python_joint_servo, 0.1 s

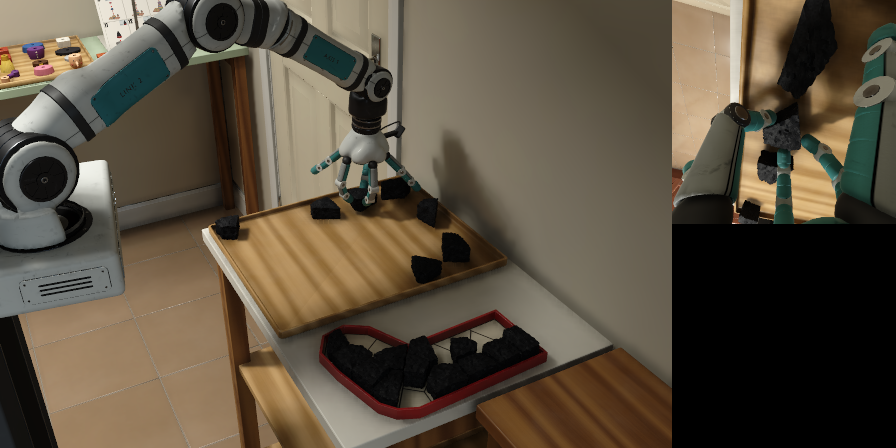R joints -24 59 67 5 57 142, 659 284 41, -7 4 -100, -52 -86 0, 44, tips 0 -28 147, 113 -37 129, 18 25 147, -18 24 147, -112 -36 130. Torso joints 680. Base. Camera 217 -1089 849, 23 82 -52, 96 -29 -3
arm.servo_j([-0.414, 1.024, 1.170, 0.084, 0.997, 2.481])
arm.gripper.move(0.044)
arm.move_thumb(0.000, -0.028, 0.147)
arm.move_index(0.113, -0.037, 0.129)
arm.move_middle(0.018, 0.025, 0.147)
arm.move_ring(-0.018, 0.024, 0.147)
arm.move_little(-0.112, -0.036, 0.130)
torso.move(0.680)
base.move(0.000, 0.000, 0.000)

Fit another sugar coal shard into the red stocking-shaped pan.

arm.servo_j([-0.415, 1.026, 1.167, 0.084, 0.998, 2.481])
arm.gripper.move(0.039)
arm.move_thumb(0.000, -0.026, 0.147)
arm.move_index(0.110, -0.036, 0.132)
arm.move_middle(0.017, 0.024, 0.146)
arm.move_ring(-0.016, 0.022, 0.147)
arm.move_little(-0.111, -0.036, 0.131)
